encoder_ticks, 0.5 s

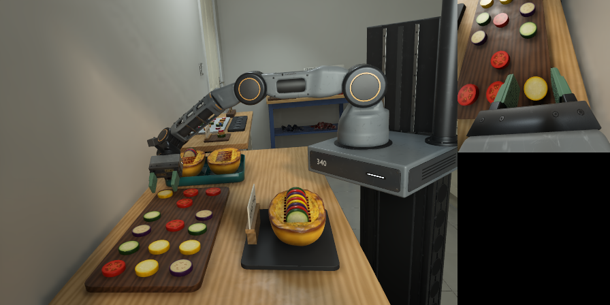R joints 50 81 44 56 81 56, 553 -345 897, 52 66 -55, 79 -62 -1, 58. Torso joints 578. Base. Camera 902 586 1253, -52 -81 -27, -82 56 -10
2615,2964,2543,2688,2965,2682,58,578,0,0,2048

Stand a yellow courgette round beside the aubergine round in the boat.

2615,2985,2525,2688,2963,2679,51,578,0,0,2048
